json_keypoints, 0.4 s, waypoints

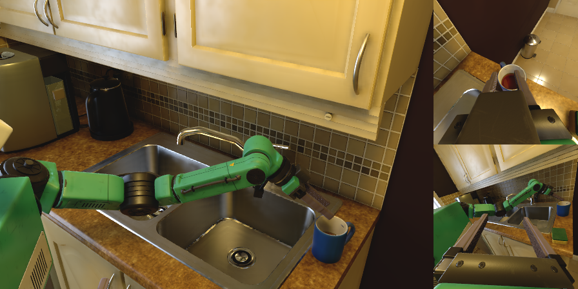R 321 -120 468, 12 99 -7, 92 -14 -38, 80. L 744 221 305, 75 -16 -65, -20 -98 2, 38. Camera 385 -468 886, 11 87 -48, 99 -13 0
{"right": {"points": [306.3, -238.6, 476.4, 275.3, -112.8, 486.7, 366.9, -126.9, 449.1]}, "left": {"points": [654.8, 241.1, 382.1, 738.6, 193.1, 305.2, 750.0, 249.8, 303.9]}}

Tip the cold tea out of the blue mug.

{"right": {"points": [306.1, -240.2, 476.1, 275.0, -114.4, 486.6, 366.6, -128.4, 448.9]}, "left": {"points": [662.4, 192.8, 389.3, 723.9, 142.2, 294.9, 740.4, 197.7, 293.7]}}
